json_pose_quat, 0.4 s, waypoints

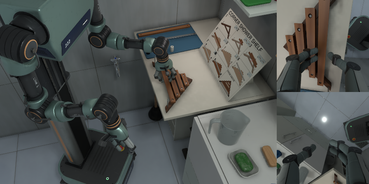R 398 -254 164, 24 -5 -97, -92 32 -25, 36, tips 0 -27 145, 12 26 147, -12 26 147. L 418 258 48, 12 7 -99, -87 -48 -14, 24, tips 0 21 145, 12 -20 146, -12 -20 146. Base. Camera 663 -711 1098, -26 60 -75, 94 34 -5
{"right": {"position": [0.398, -0.254, 0.164], "rotation": [0.086, -0.577, 0.807, -0.092], "gripper": 0.036, "thumb": [0.000, -0.027, 0.145], "index": [0.012, 0.026, 0.147], "middle": [-0.012, 0.026, 0.147]}, "left": {"position": [0.418, 0.258, 0.048], "rotation": [0.059, -0.858, 0.509, -0.035], "gripper": 0.024, "thumb": [0.000, 0.021, 0.145], "index": [0.012, -0.020, 0.146], "middle": [-0.012, -0.020, 0.146]}, "base": [0.000, 0.000, 0.000]}

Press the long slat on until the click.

{"right": {"position": [0.398, -0.254, 0.165], "rotation": [0.086, -0.577, 0.807, -0.093], "index": [0.012, 0.026, 0.146], "middle": [-0.012, 0.026, 0.146]}, "left": {"position": [0.402, 0.251, 0.048], "rotation": [0.007, -0.860, 0.511, -0.004], "gripper": 0.029, "thumb": [0.000, 0.024, 0.145], "index": [0.012, -0.023, 0.146], "middle": [-0.012, -0.023, 0.146]}}
